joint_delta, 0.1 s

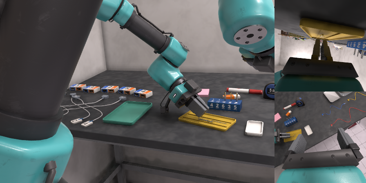R joints -5 17 121 53 -24 115, 591 -277 242, 82 -6 -57, -4 -100 3, 94. L joints -8 60 77 46 45 68, 699 -9 39, 4 -78 -62, 100 6 0, 7. Camera -36 -482 389, 66 69 -30, 70 -71 -8

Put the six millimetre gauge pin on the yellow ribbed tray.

L487473501485498501501
